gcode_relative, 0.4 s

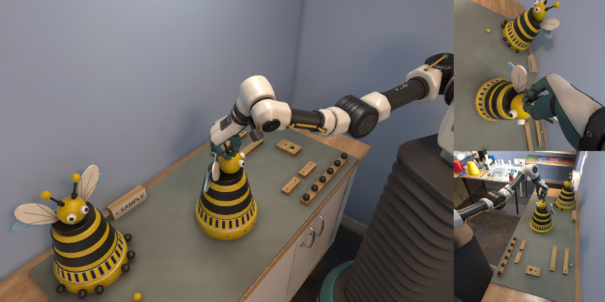R 677 -215 315, -25 -17 -95, 94 -29 -19, 1, tips 15 38 124, 24 51 125, 6 58 125, -11 43 56, -22 42 51. Base. Camera 924 480 928, -25 -73 -63, -94 33 -1

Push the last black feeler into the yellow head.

G91 G1 X-0.5 Y-1.4 Z-2.0 A0.0 B0.0 C0.0 S0.0
